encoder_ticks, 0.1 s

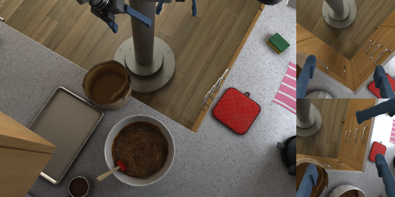R joints 124 30 -82 97 -76 101 -135, 401 9 1308, -9 46 -88, 3 89 46, 124. L joints 125 44 -73 121 -98 139 -142, 296 168 1265, 0 0 -100, -5 100 0, 124. Camera 883 115 2120, -26 -2 -97, -10 100 0
3453,2388,1111,3146,1188,3194,512,124,3474,2552,1214,3425,934,3632,431,124

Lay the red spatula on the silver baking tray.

3386,2394,1117,3134,1280,3000,618,124,3474,2552,1214,3425,934,3632,431,124
